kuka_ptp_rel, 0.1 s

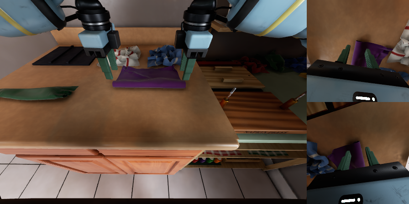R joints 143 24 -82 87 105 -105 -23, 536 -104 972, 0 0 -100, -100 2 0, 45. L joints 144 28 -85 88 105 -105 -30, 541 141 971, 0 3 -100, 100 -4 0, 45. Torso joints 262. Base. Head 0 49. Camera 235 0 1160, 66 0 -75, 0 -100 0

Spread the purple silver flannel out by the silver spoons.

R: PTP_REL {A1 -0.21, A2 0.00, A3 -0.08, A4 0.04, A5 -0.18, A6 0.16, A7 -0.02}
L: PTP_REL {A1 -0.22, A2 0.05, A3 -0.05, A4 0.07, A5 -0.18, A6 0.16, A7 -0.04}
